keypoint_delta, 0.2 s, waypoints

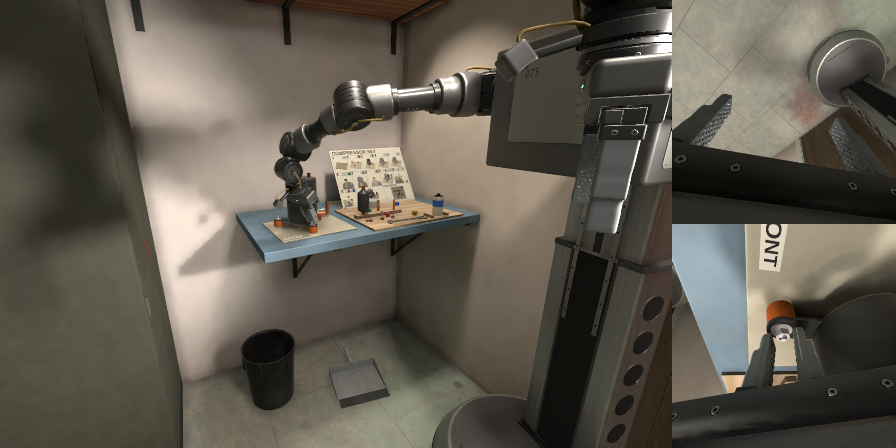R -94 301 1081, 30 89 35, -77 0 64, 22. L 248 73 298, 0 100 0, 53 0 85, 110. Base. Camera 356, -1 28 96, 100 3 0

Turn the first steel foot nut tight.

R504500497495500508491500503 L500500500 B500500500
